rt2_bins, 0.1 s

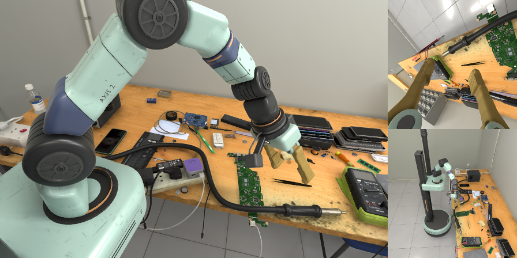R 292 -346 178, 11 -53 -84, 61 71 -37, 65. Camera -101 -249 539, 75 25 -61, 34 -94 4

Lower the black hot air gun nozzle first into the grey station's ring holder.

0 129 123 120 134 119 118 124
